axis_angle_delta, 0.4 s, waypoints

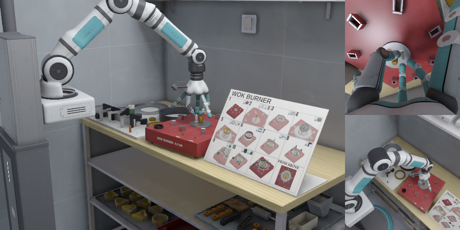R 628 -140 122, 1 0 -100, 99 17 1, 23, tips 0 -20 147, 113 -37 129, 11 16 147, -11 16 147, -112 -36 129. Base. Camera -443 -1584 626, 53 80 -28, 84 -55 -1

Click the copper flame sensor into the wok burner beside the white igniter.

position: -5.0 5.0 3.4; rotation: -0.03 -0.02 -1.00 2.1; thumb: 0.0 0.0 0.0; index: 0.0 0.0 0.0; middle: 0.0 0.0 -0.1; ring: 0.0 0.0 -0.1; little: -0.1 0.0 0.0
base: 0.0 0.0 0.0
